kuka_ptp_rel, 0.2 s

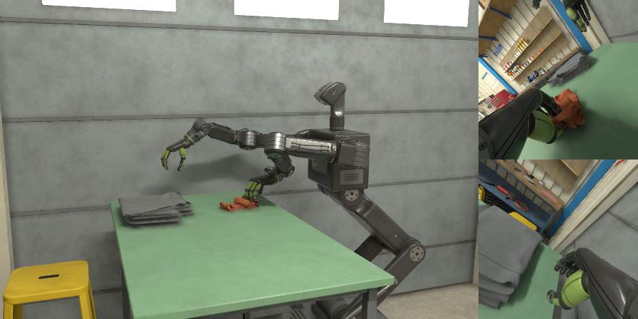R joints 90 25 -70 57 57 -65 31, 727 -188 978, 17 2 -98, 98 3 18, 40, tips 15 19 125, 21 74 126, 4 74 125, -13 75 122, -28 76 109. L joints 99 -11 -115 113 49 -115 143, 405 -44 846, 45 15 -88, -83 -29 -47, 7, tips 15 -38 123, 21 -59 125, 4 -61 124, -13 -57 122, -28 -59 110. Torso joints 309. Base. Camera 903 1821 1329, -23 -96 -16, -97 23 0

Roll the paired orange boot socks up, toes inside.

R: GRIP(39.6)
L: PTP_REL {A1 0.29, A2 1.26, A3 1.38, A4 0.34, A5 0.83, A6 1.10, A7 -1.17}
L: GRIP(0.0)
L: SET_middle({middle_x 0.0, middle_y 0.9, middle_z -0.4})
L: SET_ring({ring_x 0.0, ring_y 1.1, ring_z -0.5})
